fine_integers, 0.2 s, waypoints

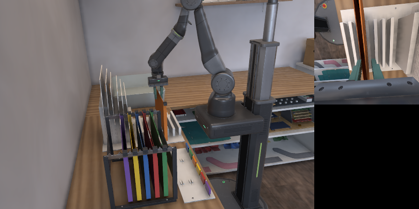R 370 -191 212, 0 0 -100, 100 0 0, 24. Base. Camera 592 1194 766, -14 -91 -40, -98 17 -5
36964,-19120,21237,22251,22166,-53,2355,0,0,0

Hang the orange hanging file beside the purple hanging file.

37002,-19148,21561,22208,22249,-8,0,32,0,3
